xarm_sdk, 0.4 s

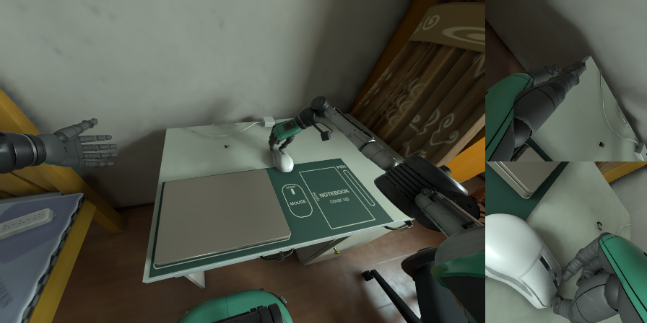R 627 -289 768, 19 3 -98, 2 100 4, 10, tips 15 29 124, 15 65 125, 7 44 74, -10 40 67, -21 39 60. L 567 218 941, 41 -88 -25, -60 -47 65, 34, tips 69 -88 87, 32 -133 108, 6 -141 114, -21 -133 109, -46 -112 94. Base. Head -13 36. Camera 175 -20 1221, 65 -18 -73, -22 -97 5
right.set_servo_cartesian([626.6, -289.0, 767.7, 177.8, 11.0, 178.6])
right.set_gripper_position(89)
right.move_thumb(14.8, 29.2, 124.3)
right.move_index(15.3, 64.6, 125.5)
right.move_middle(6.6, 43.9, 73.8)
right.move_ring(-9.9, 40.3, 66.6)
right.move_little(-21.5, 39.1, 60.0)
left.set_servo_cartesian([567.4, 217.6, 940.6, 110.8, -45.7, 10.1])
left.set_gripper_position(300)
left.move_thumb(68.8, -87.9, 86.9)
left.move_index(32.4, -132.9, 107.9)
left.move_middle(6.1, -140.8, 113.8)
left.move_ring(-20.9, -132.9, 109.0)
left.move_little(-45.9, -112.0, 94.2)
base.move(0.0, 0.0, 0.0)
head.move(-12.9, 35.6)

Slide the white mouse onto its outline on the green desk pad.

right.set_servo_cartesian([616.1, -288.0, 767.1, 177.7, 11.0, 178.7])
right.set_gripper_position(88)
right.move_thumb(14.9, 29.1, 124.3)
right.move_index(15.5, 64.4, 125.7)
right.move_middle(6.5, 43.8, 73.3)
right.move_little(-21.3, 39.1, 60.1)
left.set_servo_cartesian([567.5, 217.7, 940.5, 110.8, -45.7, 10.1])
left.move_thumb(68.9, -88.0, 87.0)
left.move_index(32.7, -134.4, 106.4)
left.move_ring(-21.2, -132.2, 108.9)
left.move_little(-45.8, -111.1, 94.3)
base.move(0.1, 0.0, 0.0)
